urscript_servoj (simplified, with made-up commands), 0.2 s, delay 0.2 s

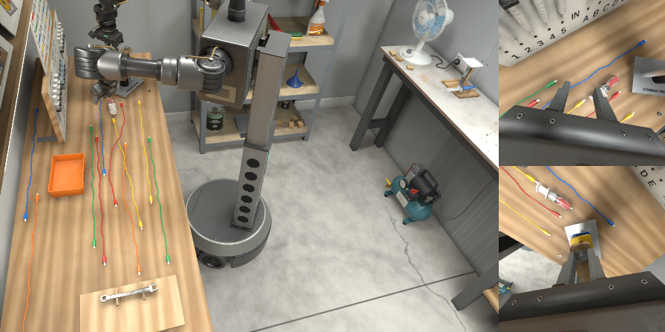R joints 103 1 -120 61 -70 26 71, 634 -97 1061, 0 0 -100, 98 -18 0, 22. L joints 94 19 -117 100 -51 -26 -28, 600 118 973, 45 -12 -88, -26 -97 0, 43. Torso joints 840. Base. Camera -222 1304 2050, 7 -68 -73, -97 -22 12
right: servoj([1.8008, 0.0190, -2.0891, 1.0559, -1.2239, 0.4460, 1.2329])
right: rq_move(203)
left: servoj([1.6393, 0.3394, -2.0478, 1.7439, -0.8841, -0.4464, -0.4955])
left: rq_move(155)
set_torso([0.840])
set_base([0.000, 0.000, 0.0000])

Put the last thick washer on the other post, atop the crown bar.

right: servoj([1.7921, 0.0149, -2.0912, 1.0491, -1.2201, 0.4403, 1.2319])
right: rq_move(221)
left: servoj([1.6388, 0.3392, -2.0480, 1.7430, -0.8834, -0.4467, -0.4963])
set_base([0.000, 0.000, -0.0003])
